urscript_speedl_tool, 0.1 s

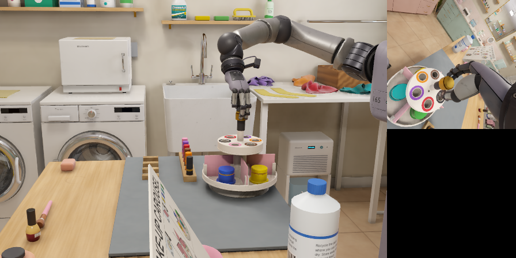R 131 261 1156, 0 100 2, 17 2 -99, 36, tips 13 15 105, 20 64 106, 5 64 105, -8 34 55. Base. Camera 486, 0 26 97, 100 -1 0

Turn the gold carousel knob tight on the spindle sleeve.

speedl(in_tool([0.000, 0.000, 0.000, -0.05, 0.01, -0.93]), a=5)
rq_move(141)
set_thumb([0.000, 0.000, 0.000])
set_index([0.000, 0.000, 0.000])
set_middle([0.000, 0.000, 0.000])
set_ring([0.000, 0.000, 0.000])
set_base([0.000, 0.000, 0.00])
